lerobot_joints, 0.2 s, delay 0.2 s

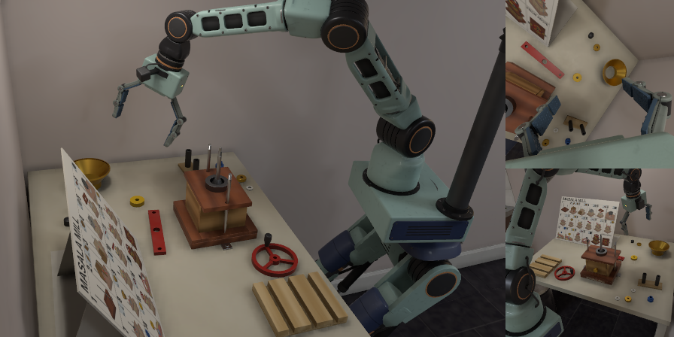R joints -20 38 -45 78 34 56 -94, 673 -91 215, 32 -6 -95, 86 -41 31, 132. Torso joints 303. Camera 648 1057 783, -19 -85 -50, -98 16 11
{"j1.pos": -20.3, "j2.pos": 38.4, "j3.pos": -45.2, "j4.pos": 78.3, "j5.pos": 33.6, "j6.pos": 56.2, "j7.pos": -94.1, "grip.pos": 96, "t1.pos": 303.4}

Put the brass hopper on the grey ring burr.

{"j1.pos": -7.5, "j2.pos": 55.5, "j3.pos": -44.3, "j4.pos": 57.2, "j5.pos": 47.3, "j6.pos": 59.1, "j7.pos": -58.8, "grip.pos": 96, "t1.pos": 303.4}
